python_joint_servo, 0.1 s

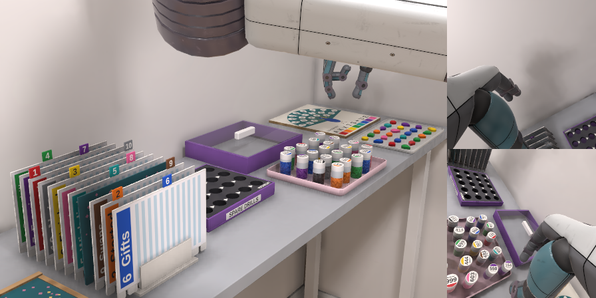R joints 105 75 -79 92 101 -54 -25, 744 -485 964, 0 0 -100, 80 60 0, 24, tips 21 27 153, 23 88 155, 8 54 93. L joints 122 24 -55 85 58 -105 47, 831 66 1325, 0 0 -100, -100 0 0, 119, tips 22 14 152, 30 -130 154, 6 -130 154. Torso joints 428. Camera 145 890 1325, 54 -78 -33, -82 -57 0
right.servo_j([1.831, 1.306, -1.376, 1.604, 1.768, -0.946, -0.436])
right.gripper.move(0.024)
right.move_thumb(0.021, 0.027, 0.153)
right.move_index(0.023, 0.088, 0.155)
right.move_middle(0.008, 0.054, 0.093)
left.servo_j([2.134, 0.426, -0.960, 1.485, 1.006, -1.829, 0.822])
left.gripper.move(0.119)
left.move_thumb(0.022, 0.014, 0.152)
left.move_index(0.030, -0.130, 0.154)
left.move_middle(0.006, -0.130, 0.154)
torso.move(0.428)

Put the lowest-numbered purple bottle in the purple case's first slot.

right.servo_j([1.800, 1.251, -1.413, 1.582, 1.681, -0.857, -0.323])
right.move_index(0.022, 0.089, 0.155)
right.move_middle(0.008, 0.054, 0.094)
left.servo_j([2.135, 0.426, -0.959, 1.487, 1.007, -1.830, 0.823])
